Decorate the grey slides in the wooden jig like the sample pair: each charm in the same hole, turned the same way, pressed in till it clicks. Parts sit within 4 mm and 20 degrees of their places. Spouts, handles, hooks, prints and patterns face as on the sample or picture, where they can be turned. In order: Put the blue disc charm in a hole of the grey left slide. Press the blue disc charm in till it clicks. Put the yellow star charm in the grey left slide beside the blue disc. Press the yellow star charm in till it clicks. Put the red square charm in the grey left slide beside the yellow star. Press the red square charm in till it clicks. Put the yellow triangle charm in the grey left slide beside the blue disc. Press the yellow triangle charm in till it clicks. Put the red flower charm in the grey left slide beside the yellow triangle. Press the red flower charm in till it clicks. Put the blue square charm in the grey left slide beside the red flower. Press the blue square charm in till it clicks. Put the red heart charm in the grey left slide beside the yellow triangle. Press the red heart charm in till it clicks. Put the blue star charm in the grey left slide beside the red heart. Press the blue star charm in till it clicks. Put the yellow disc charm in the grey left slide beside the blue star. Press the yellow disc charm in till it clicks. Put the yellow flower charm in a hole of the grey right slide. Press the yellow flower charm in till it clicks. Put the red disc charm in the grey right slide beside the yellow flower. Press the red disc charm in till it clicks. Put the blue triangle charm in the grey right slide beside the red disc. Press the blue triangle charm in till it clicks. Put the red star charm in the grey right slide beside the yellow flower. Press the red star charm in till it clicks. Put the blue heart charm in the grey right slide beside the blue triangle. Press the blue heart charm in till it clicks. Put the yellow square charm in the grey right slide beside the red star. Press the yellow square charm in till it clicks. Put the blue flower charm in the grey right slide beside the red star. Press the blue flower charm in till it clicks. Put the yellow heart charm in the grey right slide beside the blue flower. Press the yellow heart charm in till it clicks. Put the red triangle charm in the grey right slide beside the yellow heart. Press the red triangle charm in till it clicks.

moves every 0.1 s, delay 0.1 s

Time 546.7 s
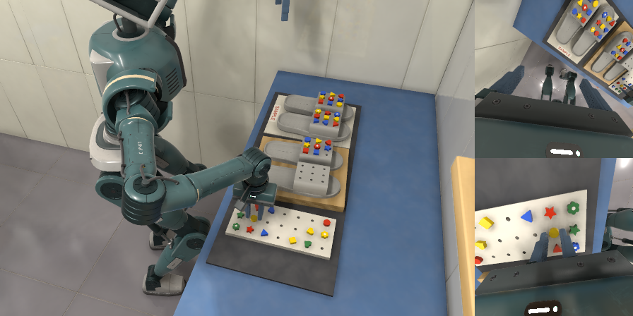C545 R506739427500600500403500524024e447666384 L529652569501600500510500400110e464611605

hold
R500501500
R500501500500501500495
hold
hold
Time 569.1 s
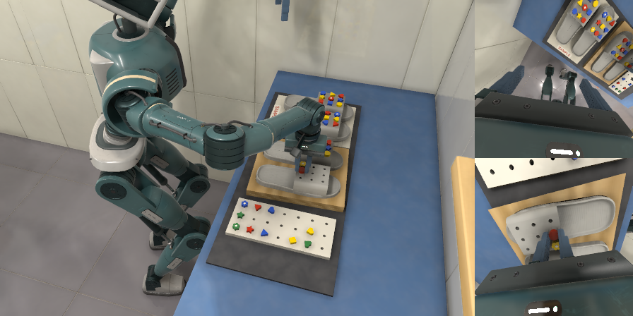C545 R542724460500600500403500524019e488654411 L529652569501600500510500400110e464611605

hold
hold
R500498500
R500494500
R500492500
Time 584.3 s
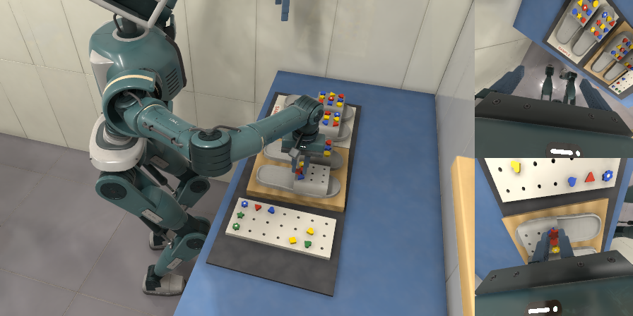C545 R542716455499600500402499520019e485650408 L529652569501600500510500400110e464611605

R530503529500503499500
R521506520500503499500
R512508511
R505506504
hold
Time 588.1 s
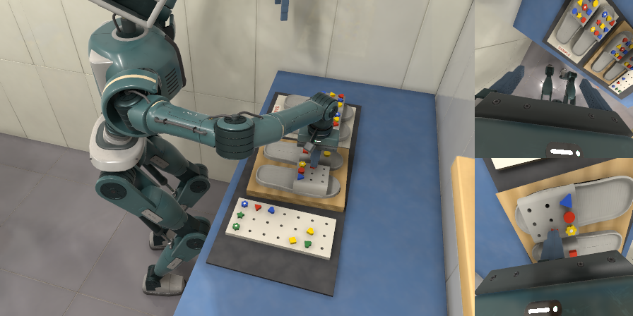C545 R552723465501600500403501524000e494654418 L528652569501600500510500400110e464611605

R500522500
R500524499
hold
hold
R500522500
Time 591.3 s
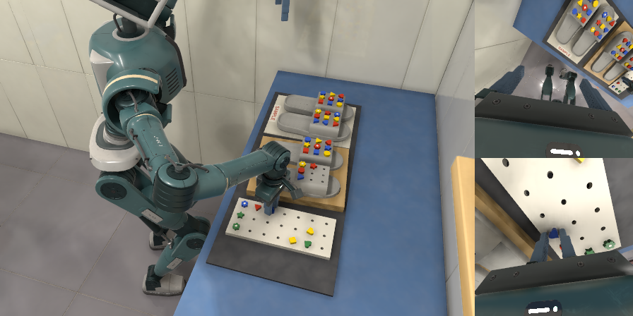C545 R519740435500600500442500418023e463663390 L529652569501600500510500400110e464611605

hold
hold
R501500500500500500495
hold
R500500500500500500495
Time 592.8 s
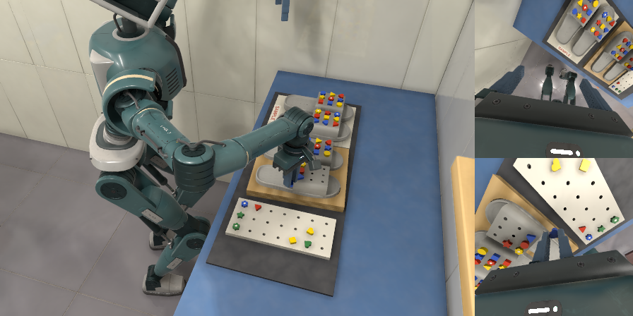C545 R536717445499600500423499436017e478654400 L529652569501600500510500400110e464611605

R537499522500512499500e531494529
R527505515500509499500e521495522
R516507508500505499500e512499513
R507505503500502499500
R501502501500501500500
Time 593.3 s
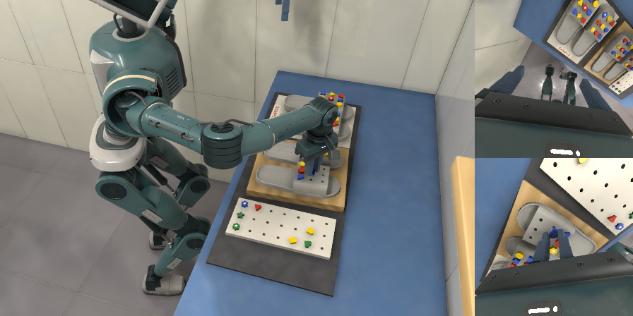C545 R548718452500600500415500447017e487652410 L529652569501600500510500400110e464611605

R500500500
hold
R500501499
R499507500
R499512500
R499513500
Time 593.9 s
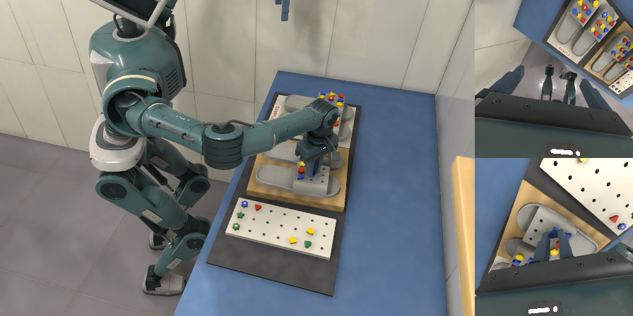C545 R548721452500600500415500447017e488653410 L529652569501600500510500400110e464611605

R500510500
R500507500
R500505500
R500504500
hold
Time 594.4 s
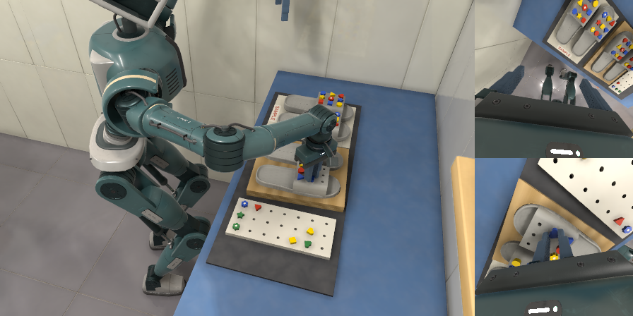C545 R548724452500600500415500447017e488655410 L529652569501600500510500400110e464611605

R500501500
hold
R500501500500500500510
R500501500500500500504
hold
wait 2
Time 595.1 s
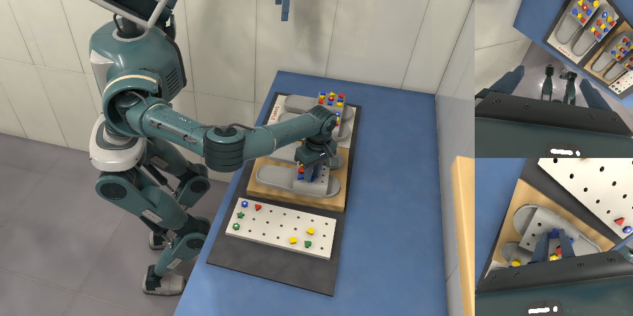C545 R548725452500600500415500447021e488655410 L529652569501600500510500400110e464611605

R500496500
R500493500
R500493499
R500496499
R500498499
hold
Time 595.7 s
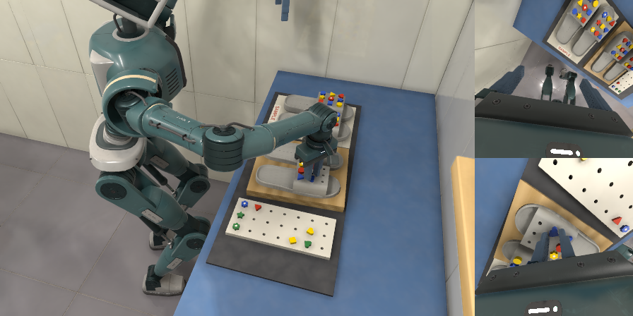C545 R548722452500600500415500447021e488654410 L529652569501600500510500400110e464611605

R500500499500500500479
hold
R500500500
hold
hold
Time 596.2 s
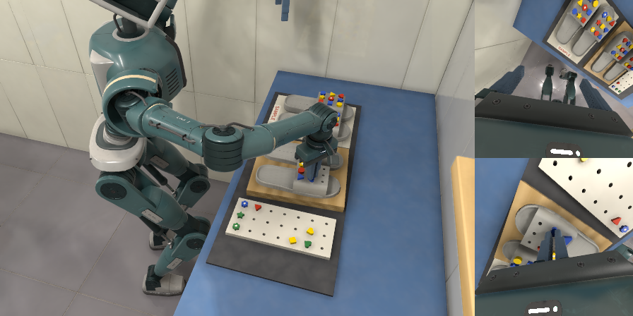C545 R548722452500600500415500447000e488654410 L529652569501600500510500400110e464611605

hold
R500501500
R500504500
R500507499
R499509499
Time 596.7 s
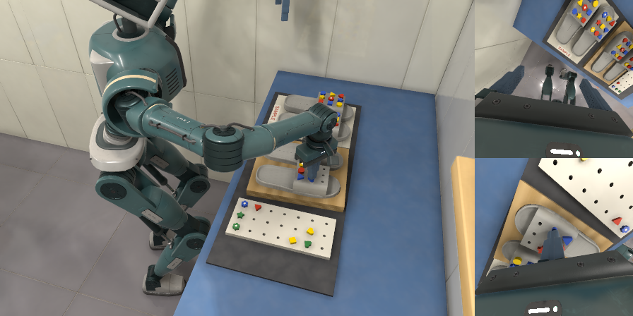C545 R548723452500600500415500447000e488654410 L529652569501600500510500400110e464611605

R499511499
R499515499
R499518499
R499521499
R499523499
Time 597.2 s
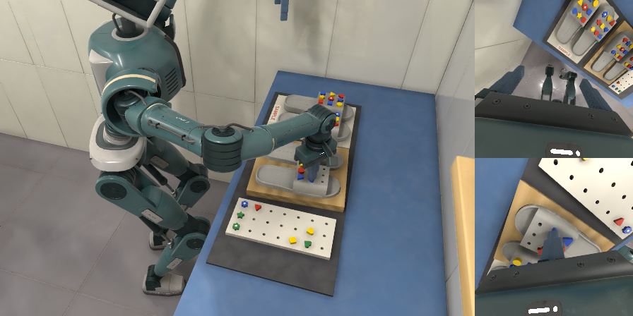C545 R548724452501600500415501447000e488655410 L528652570501600500510500400110e464611605

hold
hold
hold
R499513499
R498504497
R495494488
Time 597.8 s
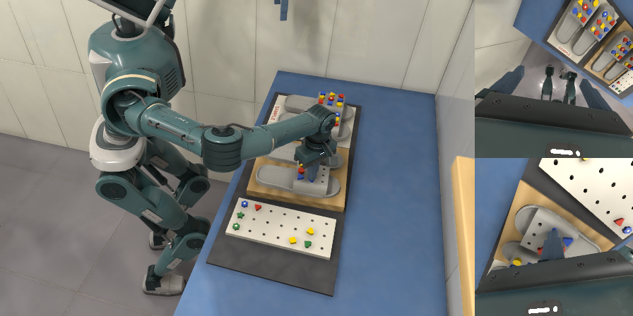C545 R548724452501600500415500447000e488655410 L528652570501600500510500400110e464611605

R490487475500501501522
R487490465501503500500
R484502459500506500500e472502475
R483512456500510500500e473505477
R484515456500512500500
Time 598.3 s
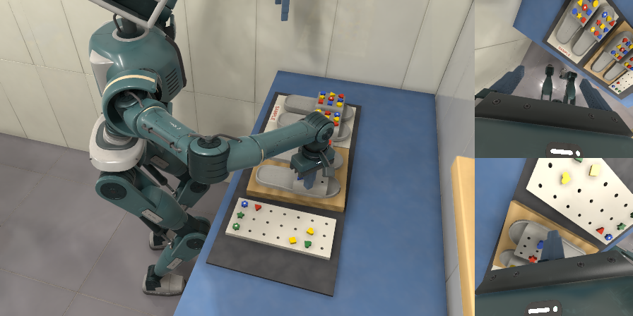C545 R542722436500600500412500453000e476656399 L529652569501600500510500400110e464611605

R484516457500512500500
R484518458500511500500
R484518460500511500500
R486518464499510500500
R491516476500507500500
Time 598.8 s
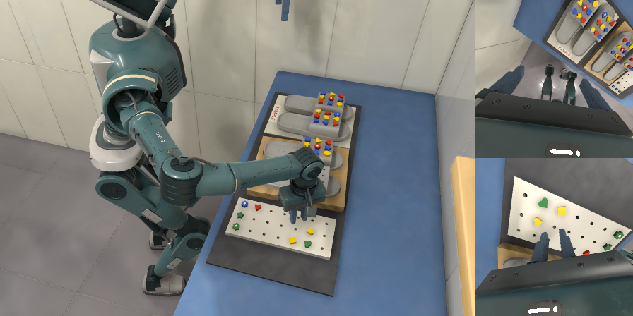C545 R534731414500600500404500472022e463661390 L529652569501600500510500400110e464611605

R495513486500504500500
R498507494
hold
hold
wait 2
R500506500500501500500
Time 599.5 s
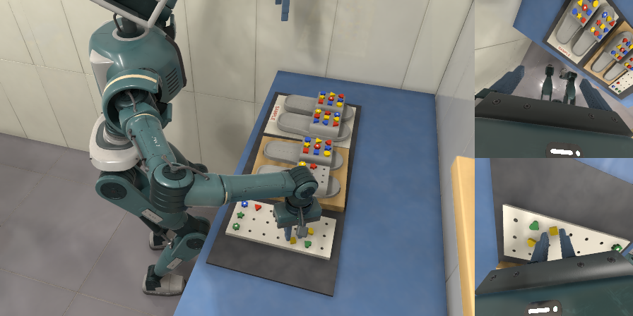C545 R532735408500600500403500477022e461662389 L529652569501600500510500400110e464611605

R499510500500502500500
R499511500
R500508501
R500506500
R500503500
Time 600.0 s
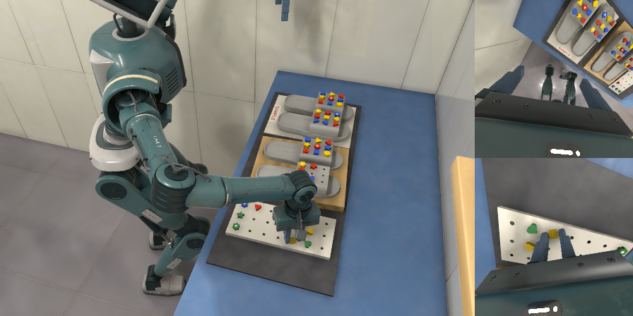C545 R532739408500600500402500479022e462663390 L529652569501600500510500400110e464611605

hold
hold
R500500500500500500495
hold
R500500500500500500495
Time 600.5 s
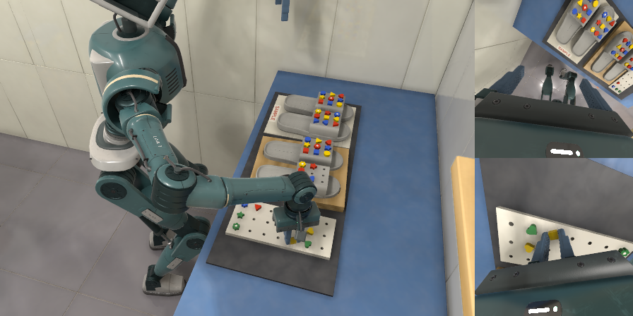C545 R532740408500600500402500479017e462663390 L529652569501600500510500400110e464611605

R500500500500500500495
hold
R500500500500500500495
R500496500
R500489500
R502479505500502500500
R506472515500504500500
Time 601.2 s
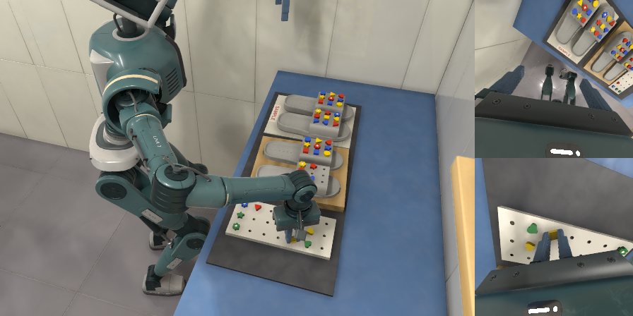C545 R532737408500600500402500479015e462663389 L529652569501600500510500400110e464611605

R510471526500507500500e513487507
R513474534500509500500
R514478537500510500500
R514483539500511500500
R514485540500511500500
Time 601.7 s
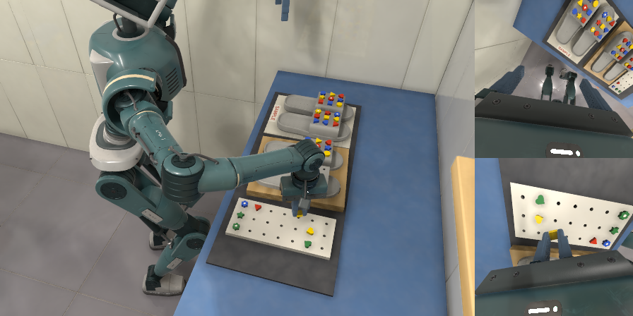C545 R538723424500600500400500494015e471657395 L529652569501600500510500400110e464611605

R514486540500511500500
R515488541500510500500
R516490541500510500500
R515493541500510500500e526490526
R515497540500510500500e524491527
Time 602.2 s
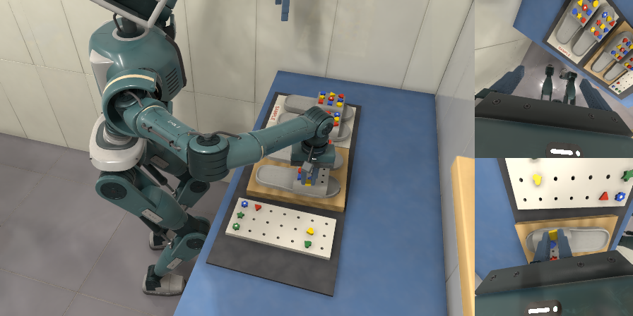C545 R545717446500600500401500514015e485652407 L529652569501600500510500400110e464611605

R512501533500508500500
R508507521500505500500
R504508510
R501504503501501500500
R500501500
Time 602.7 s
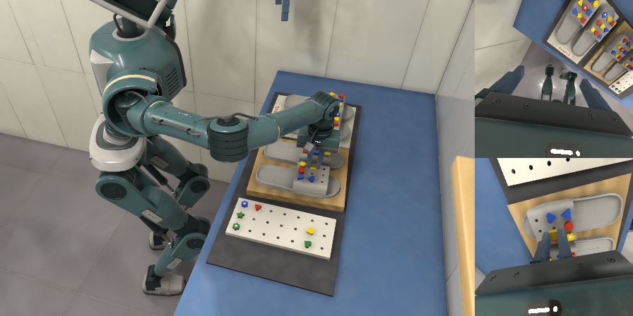C545 R550718458500600500403500523015e491652414 L529652569501600500510500400110e464611605

hold
hold
R500506499
R500513499
R500514499
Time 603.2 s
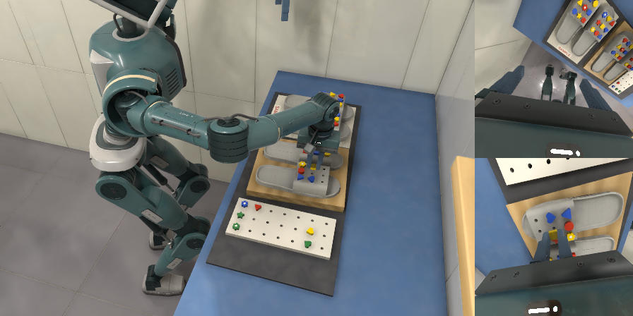C545 R550720458500600501403499524015e491653414 L529652569501600500510500400110e464611605

R500510500
R500507500
R500505500
R500503500
hold
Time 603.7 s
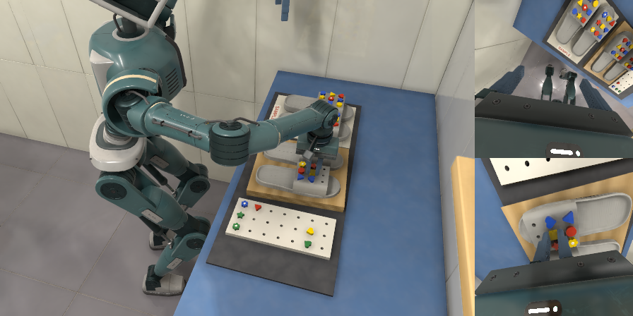C545 R550724458500600501403500524015e491654414 L529652569501600500510500400110e464611605

hold
R500501500499500500510
R500501500499500500504
R500501500500500500500
hold
hold
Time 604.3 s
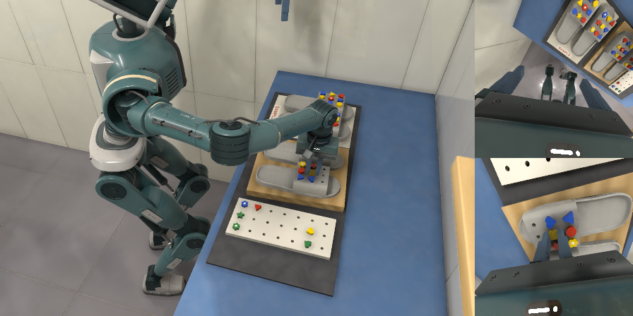C545 R550724458500600500403500524015e491654414 L529652569501600500510500400110e464611605

hold
R500498500
R500494500
R500492500
R500495500
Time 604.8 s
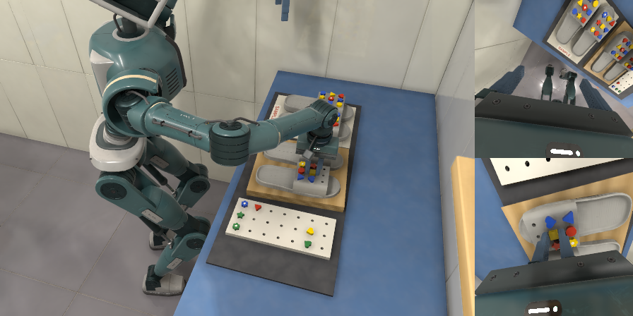C545 R550723458500600500403500524019e491654414 L529652569501600500510500400110e464611605

R500498500
hold
R500499500500500500481
hold
R500500500
